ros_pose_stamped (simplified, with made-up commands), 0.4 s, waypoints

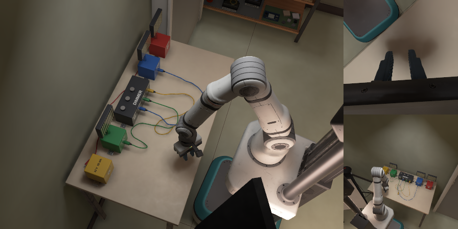R 349 154 64, -16 8 -98, 49 87 -1, 25. Base. Camera 228 683 1416, 18 -44 -88, -90 -43 3
pose: {position: {x: 0.3488, y: 0.1541, z: 0.0639}, orientation: {x: -0.253, y: -0.963, z: -0.018, w: 0.087}}
gripper: {position: 0.0253}
base: {forward: 0.0000, left: 0.0000, turn_left: 0.000}

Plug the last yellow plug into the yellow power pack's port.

pose: {position: {x: 0.3564, y: 0.1392, z: 0.0671}, orientation: {x: -0.469, y: -0.879, z: -0.036, w: 0.075}}
